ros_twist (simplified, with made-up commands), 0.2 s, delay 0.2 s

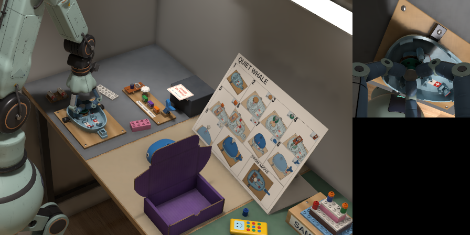R 263 112 33, 0 0 -100, 0 -100 0, 17, tips 0 -18 132, 15 8 132, -13 7 132. Base. Camera -413 -1255 1204, 49 62 -62, 81 -58 6

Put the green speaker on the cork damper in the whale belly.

twist: {linear: {x: 0.001, y: 0.000, z: -0.010}, angular: {x: 0.00, y: 0.00, z: 0.00}}
gripper: {position: 0.002}
thumb: {thumb_x: 0.000, thumb_y: 0.000, thumb_z: 0.000}
index: {index_x: 0.000, index_y: 0.000, index_z: 0.000}
middle: {middle_x: 0.000, middle_y: 0.000, middle_z: 0.000}
cmd_vel: {linear: {x: 0.000, y: 0.000}, angular: {z: 0.00}}
